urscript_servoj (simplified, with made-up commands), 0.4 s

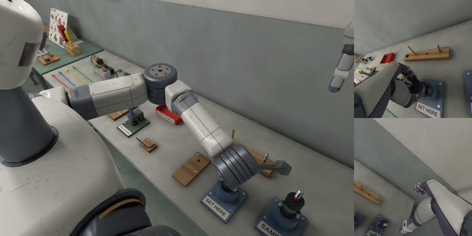R joints 130 59 -84 102 -87 98 -136, 488 -284 485, 0 0 -100, 100 0 0, 96, tips 15 -12 123, 21 106 124, 4 106 125, -13 107 122, -28 104 102. L joints 87 -17 -96 91 66 -115 143, 399 -151 129, 0 0 -100, -78 -63 0, 36, tips 15 -22 124, 24 -72 125, 6 -73 125, -10 -40 64, -21 -39 58. Torso joints 723. Camera 78 -309 674, 49 57 -66, 70 -71 -8
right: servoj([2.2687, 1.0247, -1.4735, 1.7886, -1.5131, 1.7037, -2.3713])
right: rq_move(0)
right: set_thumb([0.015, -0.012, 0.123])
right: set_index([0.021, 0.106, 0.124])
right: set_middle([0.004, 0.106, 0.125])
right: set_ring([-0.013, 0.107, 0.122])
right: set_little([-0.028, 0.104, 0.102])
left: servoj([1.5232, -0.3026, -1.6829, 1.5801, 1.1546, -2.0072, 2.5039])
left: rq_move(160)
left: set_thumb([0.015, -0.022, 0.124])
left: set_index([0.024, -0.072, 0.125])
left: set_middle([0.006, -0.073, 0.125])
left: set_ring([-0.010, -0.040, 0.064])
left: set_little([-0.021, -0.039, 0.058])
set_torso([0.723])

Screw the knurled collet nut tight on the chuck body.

right: servoj([2.2671, 1.0240, -1.4745, 1.7892, -1.5142, 1.7019, -2.3703])
left: servoj([1.5303, -0.1456, -1.6949, 1.8297, 0.9330, -1.7747, 2.0442])
left: rq_move(200)
left: set_thumb([0.016, -0.039, 0.120])
left: set_index([0.023, -0.064, 0.124])
left: set_middle([0.006, -0.066, 0.123])
left: set_ring([-0.010, -0.040, 0.060])
left: set_little([-0.020, -0.039, 0.054])
set_torso([0.724])
